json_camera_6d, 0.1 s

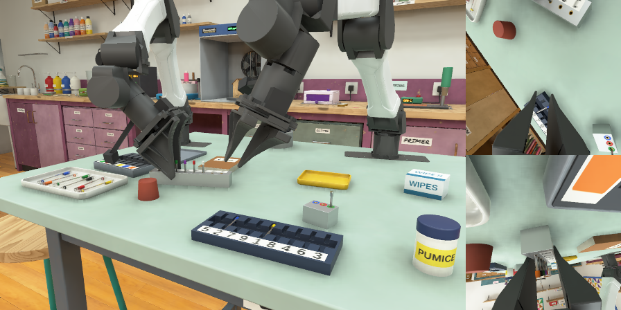R -120 33 663, 69 72 3, 18 -21 96, 30. L 3 4 520, -43 90 11, 89 40 21, 21. Camera 205, -1 -97 -23
{"right": {"position": [-0.120, 0.033, 0.663], "rotation": [-0.699, 0.659, 0.277, 0.180, -0.213, 0.960], "gripper": 0.030}, "left": {"position": [0.003, 0.004, 0.520], "rotation": [-0.143, -0.190, 0.971, 0.893, 0.398, 0.210], "gripper": 0.021}}

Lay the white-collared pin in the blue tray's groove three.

{"right": {"position": [-0.120, 0.033, 0.663], "rotation": [-0.699, 0.659, 0.278, 0.180, -0.213, 0.960], "gripper": 0.020}, "left": {"position": [-0.002, -0.004, 0.541], "rotation": [-0.287, -0.382, 0.878, 0.829, 0.360, 0.428], "gripper": 0.021}}
